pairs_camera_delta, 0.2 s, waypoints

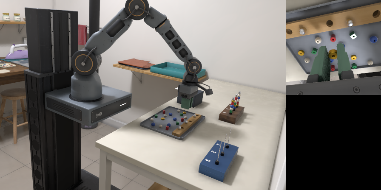R 202 47 1120, -9 94 33, -55 23 -80, 16. Base. Camera 477, 8 -94 -32

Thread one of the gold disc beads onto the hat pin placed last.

position x=+22 y=+4 z=-49 rotation rx=-0.2 ry=+0.0 rz=-0.1 grip=-6 | base forward=+0 left=+0 turn_left=+0.0
